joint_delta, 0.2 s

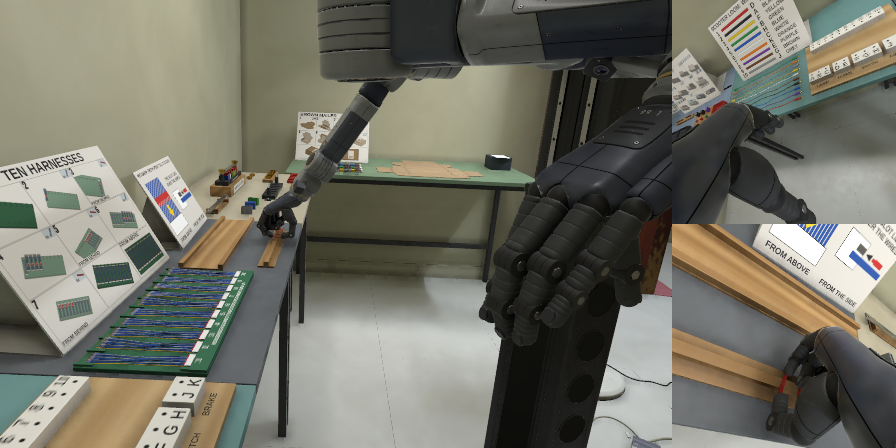R joints 98 82 -146 80 -9 -11 115, 300 -575 6, 0 0 -100, 85 -53 0, 12, tips 17 27 106, 18 64 108, 7 43 73, -10 40 65, -22 39 58. L joints -5 85 90 131 -54 -113 -118, 302 380 274, 0 0 -100, -100 0 0, 96, tips 15 12 123, 21 -106 124, 4 -106 125, -13 -107 122, -28 -104 102. Torso joints 652. Base. Camera 559 603 411, -33 -90 -28, -94 33 4

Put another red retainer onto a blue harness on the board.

R499506499506504498501499t500501500i500499500m500500500r500500500l500500500 B500500500
